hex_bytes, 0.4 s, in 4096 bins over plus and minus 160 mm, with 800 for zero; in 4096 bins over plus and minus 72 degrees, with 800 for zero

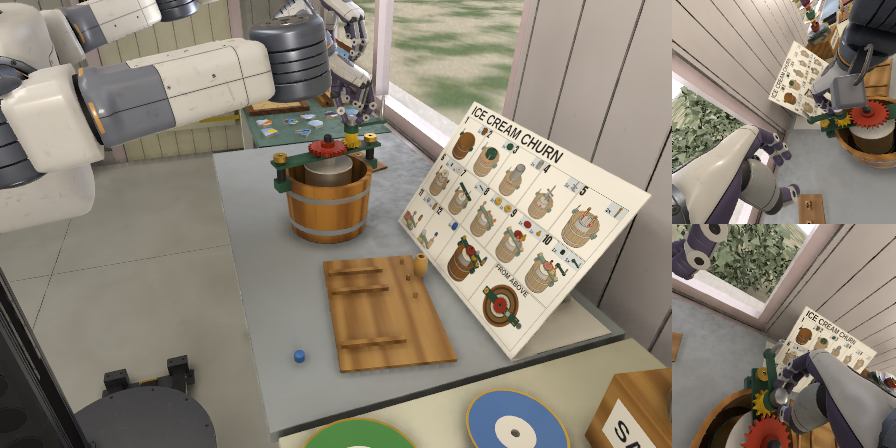R 33 322 942, 1 100 0, 100 -1 -4, 15, tips 5 33 123, 25 61 125, 6 63 125, -10 42 56, -22 42 51. L 20 229 1123, 0 100 0, -85 0 53, 34, tips 15 -22 124, 24 -71 125, 6 -71 126, -10 -40 66, -22 -39 59. Base. Camera 1341, 0 53 85, 100 0 0

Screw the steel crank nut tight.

800800800800800800AA685F77E80E7F885980280185F8037FD7F58328047E581E800800800800800800A4A800800800800800800800800800800800800800800800800800800
